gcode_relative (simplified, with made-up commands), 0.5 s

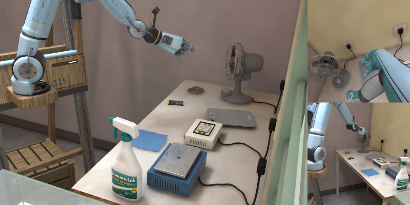R 530 520 308, -19 83 -53, 97 22 1, 45, tips 15 4 123, 15 86 121, 6 44 75, -10 40 66, -21 39 60. Camera 1583 -497 692, -71 58 -40, 62 78 3

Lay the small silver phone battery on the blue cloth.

G91 G1 X82.7 Y-31.1 Z-73.0 A-17.2 B-5.5 C4.7 S29.7
M100 (thumb) -0.1 7.4 -10.9
M100 (index) 0.7 -6.8 -8.0
